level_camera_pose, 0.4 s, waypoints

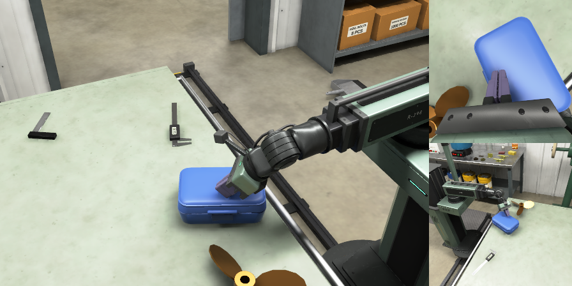R 22 794 821, -62 77 17, 27 1 96, 1. Camera 890, 0 63 78, 100 0 0
R505699455438577517527501596001

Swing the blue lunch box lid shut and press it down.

R505699459438577518527500596004
